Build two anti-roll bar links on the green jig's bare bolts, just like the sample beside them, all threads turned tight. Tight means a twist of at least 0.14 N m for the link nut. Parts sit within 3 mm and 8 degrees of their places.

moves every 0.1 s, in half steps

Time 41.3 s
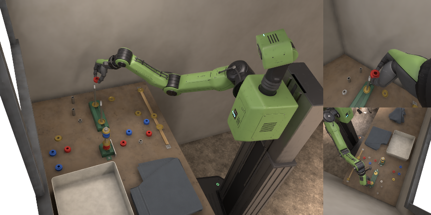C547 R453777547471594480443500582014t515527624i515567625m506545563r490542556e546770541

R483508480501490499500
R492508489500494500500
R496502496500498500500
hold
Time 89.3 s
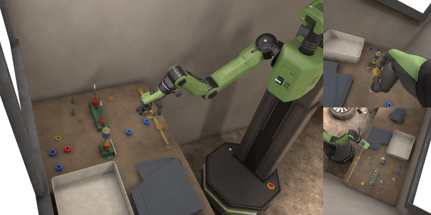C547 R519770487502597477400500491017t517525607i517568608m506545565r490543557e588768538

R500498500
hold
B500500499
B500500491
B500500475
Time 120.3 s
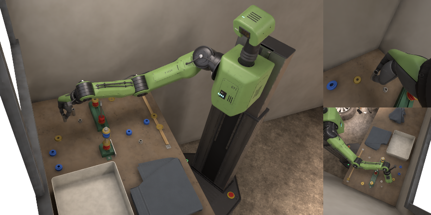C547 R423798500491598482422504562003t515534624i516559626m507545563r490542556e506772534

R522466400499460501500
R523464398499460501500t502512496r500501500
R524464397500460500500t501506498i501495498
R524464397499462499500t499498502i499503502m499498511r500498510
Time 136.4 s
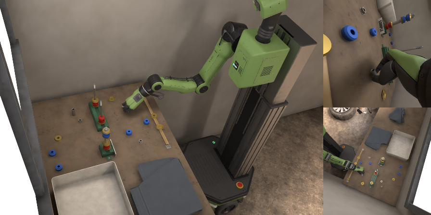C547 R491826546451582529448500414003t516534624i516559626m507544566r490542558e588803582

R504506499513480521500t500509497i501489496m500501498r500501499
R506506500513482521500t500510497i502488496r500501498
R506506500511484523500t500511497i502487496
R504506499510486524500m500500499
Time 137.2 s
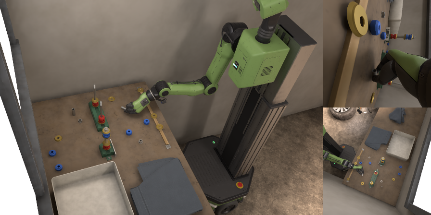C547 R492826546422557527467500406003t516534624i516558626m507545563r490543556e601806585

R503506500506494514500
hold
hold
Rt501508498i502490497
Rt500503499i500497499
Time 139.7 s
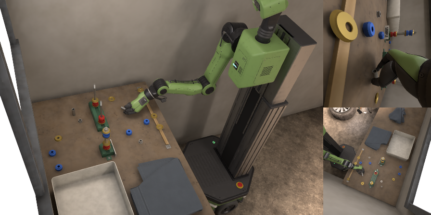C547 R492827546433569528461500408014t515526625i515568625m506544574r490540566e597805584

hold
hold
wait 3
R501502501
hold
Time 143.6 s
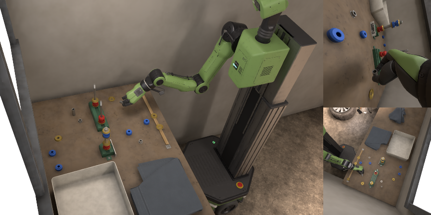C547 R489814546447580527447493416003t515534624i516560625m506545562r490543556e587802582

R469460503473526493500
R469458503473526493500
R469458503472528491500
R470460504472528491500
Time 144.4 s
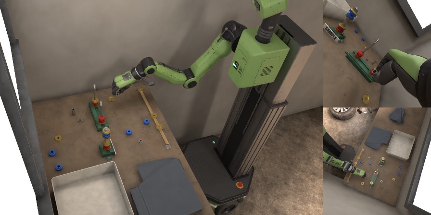C547 R477798546464593509418473449003t515534624i516560625m506545562r490543556e571794582

R473462504472526494500
R473462504472526494500
R475464506472526494500
R475464506472526494500
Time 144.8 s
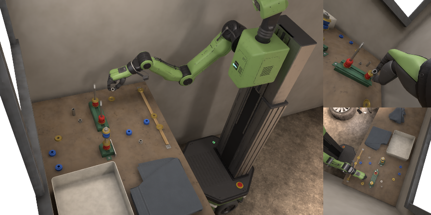C547 R471790547469595496409469471003t515534624i516560625m506545562r490543556e565790583

R475464506470526496500
R476466504470526496500
R476468504470524496500
R476466504470524499500
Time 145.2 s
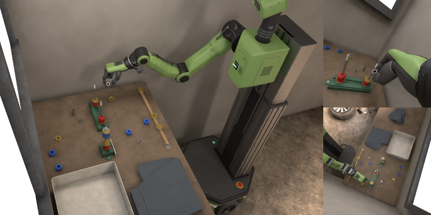C547 R466783547471594481405469495003t515534624i516560625m506545562r490543556e560786583

R476470504469524497500
R476472504469524497500
R476474504469524497500
R476476504469524497500
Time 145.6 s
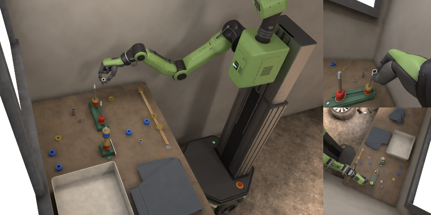C547 R461777547468588466405473518003t515534624i516560625m506545562r490543556e556783584

R477480503470524496500
R476484501469522494500
R475490500467522496500
R475498500470522496500
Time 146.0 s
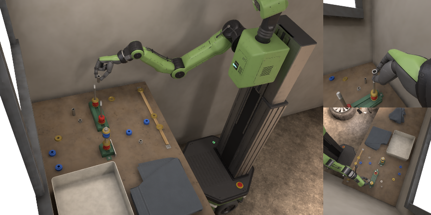C547 R456773546465580452409483539003t515534624i516560625m506545562r490543556e554780584

R477504500473518496500
R482504499479514496500
R489504497484510496500
R493502499492506497500
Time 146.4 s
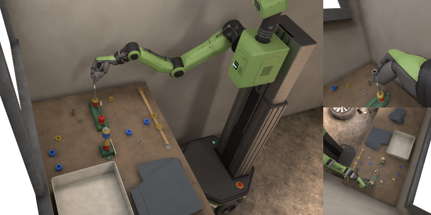C547 R452774546462573444414493550003t515534624i516560625m506545562r490543556e552778583

R497502500
hold
hold
R501508501
R501514501
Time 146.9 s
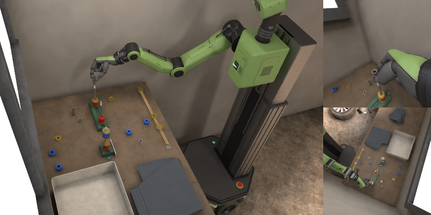C547 R451775546461573443414495551003t515534624i516560625m506545562r490543556e552778583

R499520501
R499524501
R500544500
R501566499
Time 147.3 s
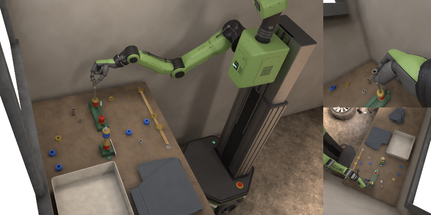C547 R451780546462573443414494551003t515534624i516560625m506545562r490543556e554780584

R501590499500498500500
R500598500499498501500
R500586500
R500560500
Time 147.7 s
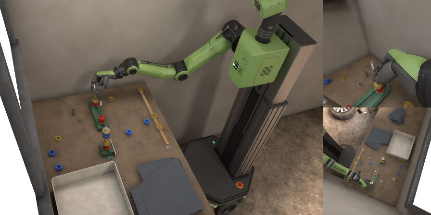C547 R451799546462572442414495550003t515534624i516560625m506545562r490543556e559786585

R500530500
hold
hold
hold
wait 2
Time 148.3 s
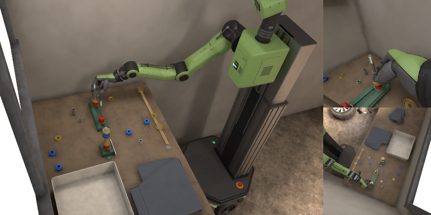C547 R451803546462572442413495550003t515534624i516560625m506545562r490543556e560786586

R500498500
hold
R500498500
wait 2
Rt501509497i501492497
Rt500498501i499506502m500500502r500500501
Rt500482503i499525503m500498504r500499503
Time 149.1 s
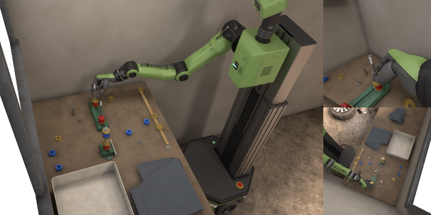C547 R451803546462572442413495550004t515534624i516561625m507545563r490543556e560786586

Rt499466502i498535501m500499506r500497506
Rt500460498i499531498m500499505r500498508
Ri501524495m500500506r500498507
R500500500t500483496m500500506r500500505
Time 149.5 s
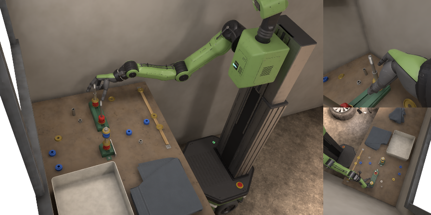C547 R451803546462572442413495550060t515496625i514597626m507544569r490540564e560786586

Rt500492498
hold
Ri500501500
hold
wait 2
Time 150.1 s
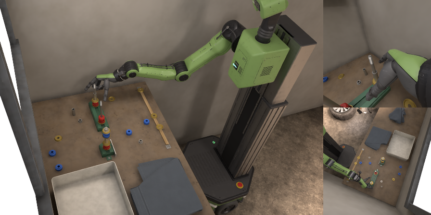C547 R451803546462572442413495550072t515488623i515606624m506544574r490540566e560786586

R518506513506498497500t500512502i500486502
R541514527513498493500t500516500i500482498
R562522540518496490500t500515498i500484496
R575526547521496487500t500511494i500488487
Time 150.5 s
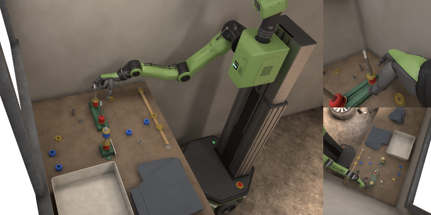C547 R459805551466578447413494548048t515503624i515588623m506544574r490540566e564790590

R583530550524494485500t501511487i501490485
R585530551527494485500t501511485i500496492
R586528550527492485500t500504491i501497494
R588528551527492485500t499501497i499500500
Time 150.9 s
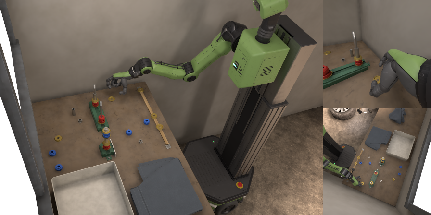C547 R476812563476589461410495543032t516515609i516580610m506544574r490540566e574797599

R588528551527490485500t499503500i500495498m500500499r500500499
R586530553527490485500t500502498i500499499m500500501r500499500
R586532553527488485500t500505499i500496499m500500499r500500499
R582534554527488485500t501511496i501491496m500500497r500500497
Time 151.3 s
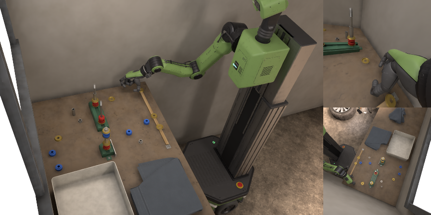C547 R494818575488597478407497536028t515517608i516576608m506544574r490540566e585800609

R571534551525488486500t501499499i500501500m499500500r500501500
R556532545521488487500m500500501r500500501
R537526534517492492500i499507501
R520520523511494494500m500500501
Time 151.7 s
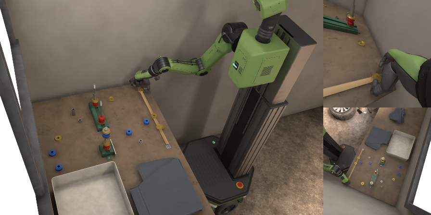C547 R507825585497600492404499528029t516517607i516577608m506544574r490540566e593801618

R508510511
R503504503
hold
hold
R499500499501500499500
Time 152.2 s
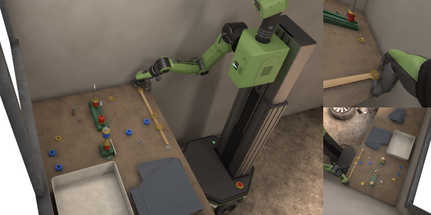C547 R508826586498600495404500527030t516516607i516578607m506544574r490540566e594801619

hold
R500504500496506499500
R501508501493512499500
R501512501489518497500
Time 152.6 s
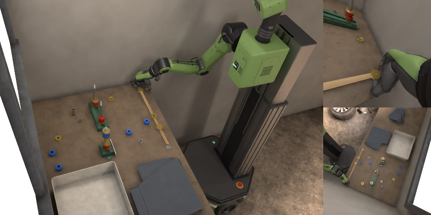C547 R508827586499600493405501531030t516516607i516578607m506544574r490540566e594801618

R500514500487522496500
R500514500487522496500
R500512500489520497500
R500510500490516499500
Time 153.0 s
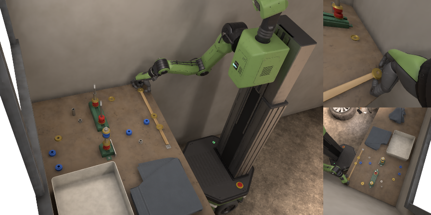C547 R508830586500599484411507545030t516516607i516578607m506544574r490540566e593801618

R500506500493512499500
hold
R500500500
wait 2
Rt501508499i501492500
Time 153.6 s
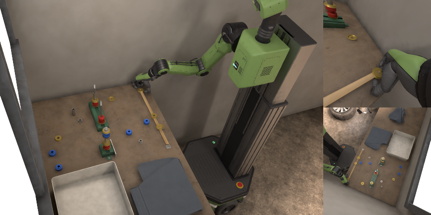C547 R508831586499598482413509549030t516516607i516578607m506544574r490540566e593801617

Rt500505500i500499500
Rt499503499i500497499m500500499r500500499
Rt500502499i500496498m500500497r500500497
R501498501t500503499
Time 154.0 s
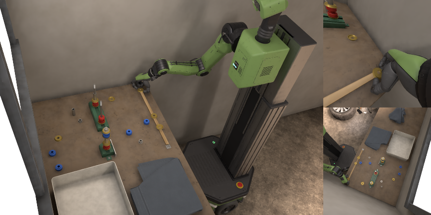C547 R508831586499598482413508549024t516521606i516576607m506544572r490540564e593801617

R501492501500502500500t501504499i501493498m500500497r500500497
R497482492499500501500t501504499m500500497r500500497
R487468476499494504500m500500497
R473456456497486508500t500503499i500497500m500500497r500500497
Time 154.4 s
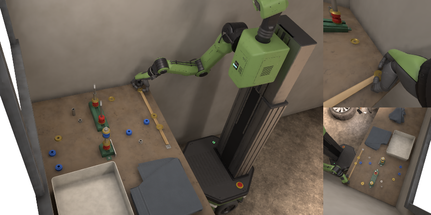C547 R506826583498598481412507546017t517525605i517569605m506544569r490540561e592801616

R461446440496480510500t500499501i500499502m500500505r500500505
R470462456t501501501i500497502
R487484482500494503500t501499501i500501501
Rt500502500i500498500m500500501r500500501
